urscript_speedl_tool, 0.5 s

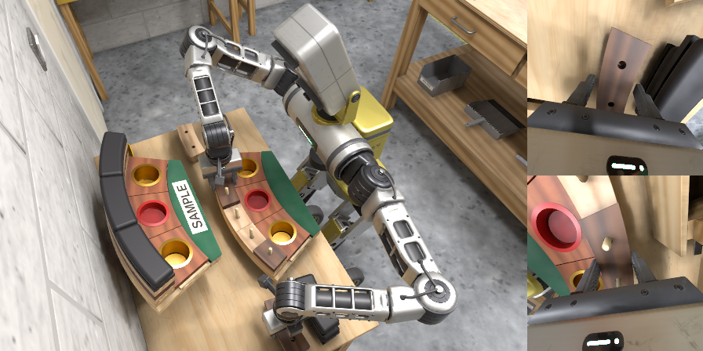R -121 947 652, 0 100 0, -96 0 -30, 54. L 52 1015 266, 0 100 0, 90 0 43, 69. Base. Camera 1052, 0 81 58, 100 0 0

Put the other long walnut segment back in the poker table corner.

speedl(in_tool([-0.001, -0.001, -0.007, 0.00, 0.00, 0.00]), a=5) # right
rq_move(96) # right
speedl(in_tool([0.000, 0.000, -0.003, 0.00, 0.00, 0.00]), a=5) # left
rq_move(154) # left
set_base([0.000, 0.000, 0.000])
